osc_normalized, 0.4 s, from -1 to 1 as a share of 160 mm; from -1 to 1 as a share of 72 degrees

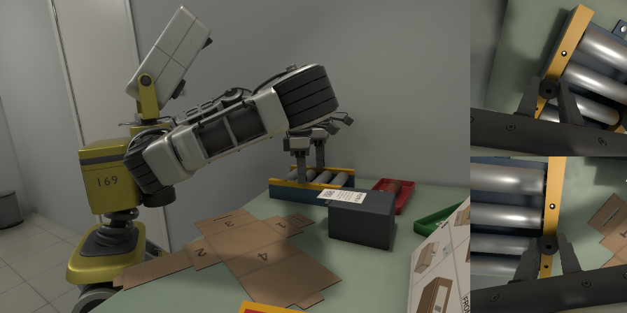R 423 -113 74, 1 0 -100, -53 -85 0, 26. L 546 -12 73, 0 0 -100, -64 -77 0, 26. Base. Camera 80 -738 301, 24 95 -21, 96 -26 -9

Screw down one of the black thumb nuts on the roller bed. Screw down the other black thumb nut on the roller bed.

[0.000, 0.000, 0.000, 0.000, 0.000, -0.712, 0.59, 0.005, -0.001, 0.000, -0.002, 0.000, -0.713, 0.60, 0.000, 0.000, 0.000]
